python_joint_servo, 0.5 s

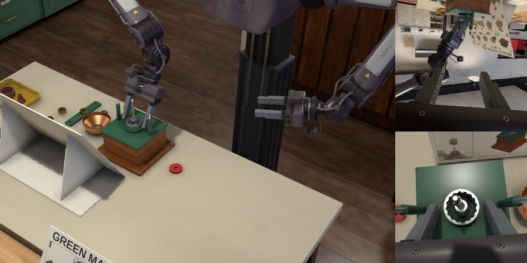R joints 85 31 -115 114 -55 -43 -22, 461 -77 116, 50 6 -86, 11 -99 0, 66. L joints 49 107 -118 125 25 50 44, 281 243 229, 48 -87 -12, 88 48 0, 53. Torso joints 815. Base. Camera 1402 938 1200, -60 -49 -63, -65 76 3
right.servo_j([1.488, 0.548, -2.006, 1.982, -0.957, -0.752, -0.383])
right.gripper.move(0.066)
left.servo_j([0.856, 1.863, -2.066, 2.174, 0.442, 0.872, 0.775])
left.gripper.move(0.053)
torso.move(0.815)
base.move(0.000, 0.000, 0.000)

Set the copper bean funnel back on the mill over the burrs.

right.servo_j([1.591, 0.576, -1.891, 2.084, -1.167, -0.651, -0.245])
